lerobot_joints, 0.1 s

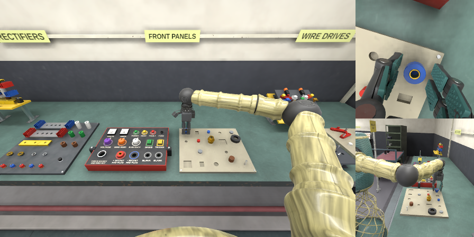R joints 89 46 85 101 -91 -85 -23, 753 -203 851, 0 0 -100, 98 -21 0, 52. Torso joints 577. Base. Head -12 38. Camera 123 -18 1441, 77 -16 -61, -21 -98 0
{"j1.pos": 89.4, "j2.pos": 46.2, "j3.pos": 85.3, "j4.pos": 100.8, "j5.pos": -90.9, "j6.pos": -85.3, "j7.pos": -23.3, "grip.pos": 46, "t1.pos": 577.4, "forward.pos": 0.0, "left.pos": 0.0, "turn_left.pos": 0.0, "pan.pos": -12.0, "tilt.pos": 38.3}

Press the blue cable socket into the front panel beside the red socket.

{"j1.pos": 89.4, "j2.pos": 46.3, "j3.pos": 85.3, "j4.pos": 100.9, "j5.pos": -91.0, "j6.pos": -85.3, "j7.pos": -23.3, "grip.pos": 10, "t1.pos": 577.4, "forward.pos": 0.0, "left.pos": -0.2, "turn_left.pos": 0.0, "pan.pos": -11.9, "tilt.pos": 38.3}
